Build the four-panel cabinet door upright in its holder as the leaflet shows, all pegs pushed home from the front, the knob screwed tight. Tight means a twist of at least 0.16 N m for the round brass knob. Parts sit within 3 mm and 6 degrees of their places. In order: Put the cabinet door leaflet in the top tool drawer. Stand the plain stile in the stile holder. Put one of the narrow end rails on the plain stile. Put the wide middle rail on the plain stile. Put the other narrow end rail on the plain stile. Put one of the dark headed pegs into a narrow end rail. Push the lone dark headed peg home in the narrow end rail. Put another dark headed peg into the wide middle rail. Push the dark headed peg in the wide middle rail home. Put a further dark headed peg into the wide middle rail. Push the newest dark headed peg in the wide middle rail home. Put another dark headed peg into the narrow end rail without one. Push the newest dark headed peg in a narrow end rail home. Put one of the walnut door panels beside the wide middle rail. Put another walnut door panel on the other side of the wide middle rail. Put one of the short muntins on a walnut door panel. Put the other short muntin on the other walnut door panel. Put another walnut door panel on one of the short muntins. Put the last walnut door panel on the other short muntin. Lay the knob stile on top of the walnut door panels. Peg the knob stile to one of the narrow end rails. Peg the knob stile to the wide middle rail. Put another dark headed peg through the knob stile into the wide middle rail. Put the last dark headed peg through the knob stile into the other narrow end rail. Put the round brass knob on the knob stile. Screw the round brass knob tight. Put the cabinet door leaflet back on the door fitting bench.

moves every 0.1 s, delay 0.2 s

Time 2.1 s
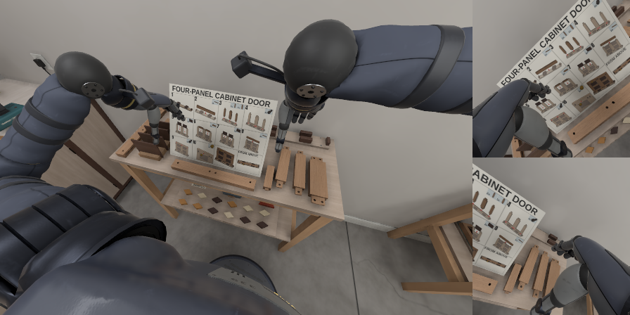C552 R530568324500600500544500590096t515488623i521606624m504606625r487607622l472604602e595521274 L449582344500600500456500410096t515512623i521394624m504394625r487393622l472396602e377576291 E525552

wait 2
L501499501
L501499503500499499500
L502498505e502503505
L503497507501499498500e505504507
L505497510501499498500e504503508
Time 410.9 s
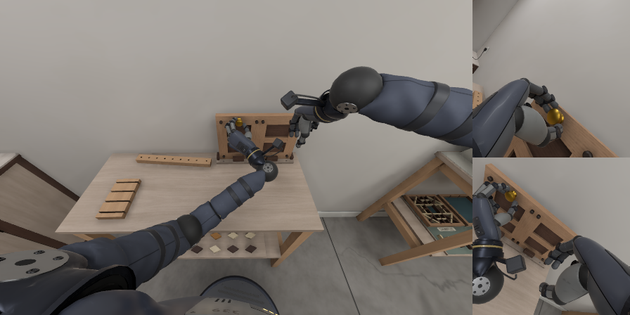C548 R546580343500600501500499600031t515524624i524570625m506570626r490540566l478539560e615538276 L503593382500501600591541500026t515474624i524433625m506434625r490460566l478461560e463623290 E512547

Lt500496499i499501499m500501499r500500499
Lt501491498i499503499m500503498r500500497l501499498
hold
Li499504499m500504499r500500497l501500497
L500500500500500504500r500500497l501500497e493499504
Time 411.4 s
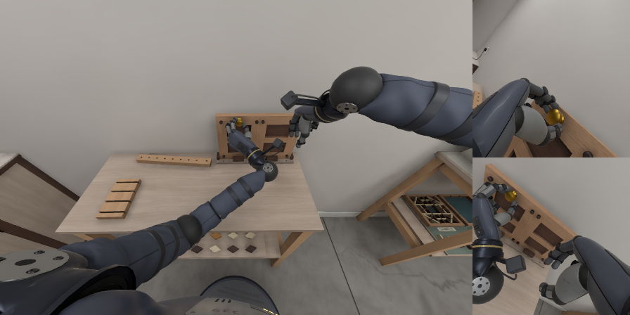C548 R546580343500600501500499600031t515524624i524570625m506570626r490540566l478539560e615538276 L503593382500501600591541500023t515473624i524435625m506435625r490460565l479461559e463623290 E512547

L500500499500501515500r500500497e480497512
L500500499500501528500r500500497l500500498
L499500500500500541500i500505499r500500497l500500498
L500500500500500550500
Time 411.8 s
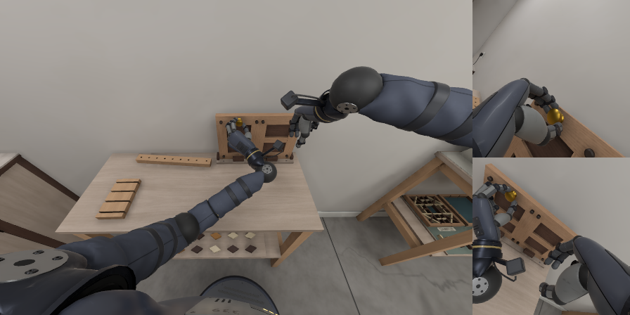C548 R546580343500600501500499600031t515524624i524570625m506570626r490540566l478539560e615538276 L503593382500501600587550499022t516472624i523435625m506435625r490460561l479460556e458622293 E512547

L500500500500501553500t499492498m500504499r500499498l500499498
L500500500500501553500t499490497m500505498r500499498l500499498
L500500500500500553500i499505498
L500500500500500553500r500499499l500499499
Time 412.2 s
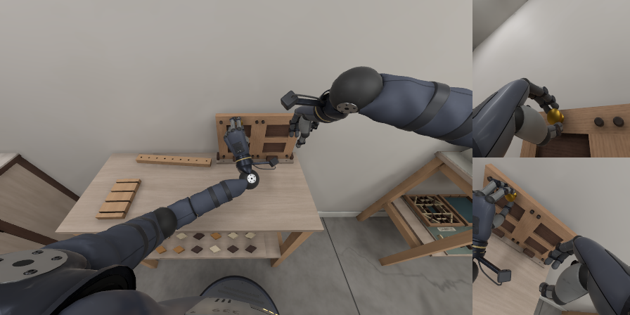C548 R546580343500600501500499600031t515524624i524570625m506570626r490540566l478539560e615538276 L503593382500500600534594499022t516472624i524436625m506436625r490460558l479460553e440621296 E512547

L500500500499501553500l500499499
L500500500499501552500r499498499
L500500500499501550500e463470510
L499500500499500549500e468462516
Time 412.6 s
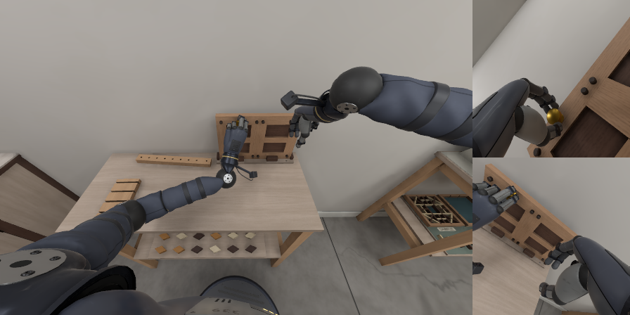C548 R546580343500600501500499600031t515524624i524570625m506570626r490540566l478539560e615538276 L503593382500500600455590500021t516472624i524436625m506436625r490459557l478459552e418614299 E512547

L500500500500500548500
L500499500499501548500e481443528
L500499500499501549500
L500500501499500550500
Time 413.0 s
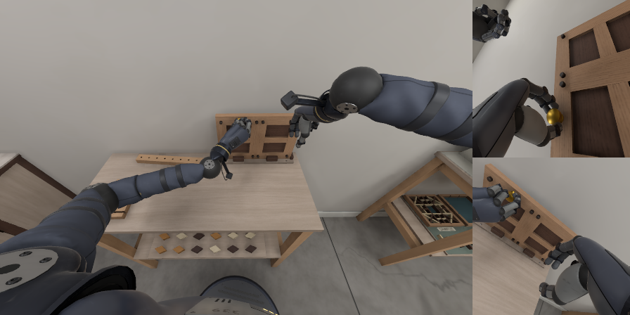C548 R546580343500600501500499600031t515524624i524570625m506570626r490540566l478539560e615538276 L503594382500500600406535500021t515472624i524436625m506436625r490458556l478458551e405598306 E512547

L500500500499500552500e513429530
L500500500498500553500
L500500500498500553500
L500500500498500554500
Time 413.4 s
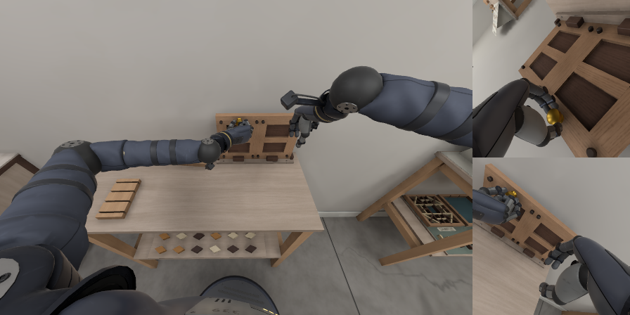C548 R546580343500600501500499600031t515524624i524570625m506570626r490540566l478539560e616538276 L503593382500499600408461500021t515472624i524436625m506436625r490458556l478458551e405569319 E512547

L500500500498499554500
L501500500499499553500
L501500500499499553500
L501500500499499553500
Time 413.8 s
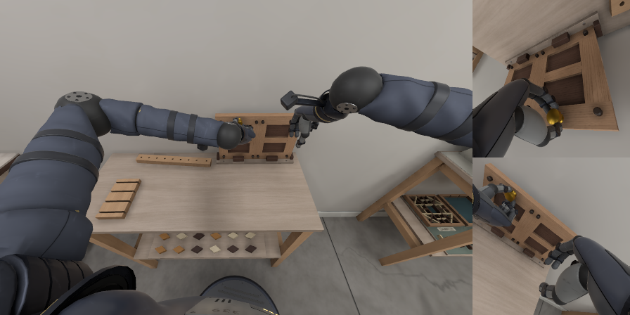C548 R546580343500600501500499600031t515524624i524570625m506570626r490540566l478539560e615538276 L503593382501499600474403499021t515472624i524436625m506436625r490458556l478458551e428543328 E512547

L501500499499499553500
L501500499499499553500
L501500500499499552500
L501500500499499552500
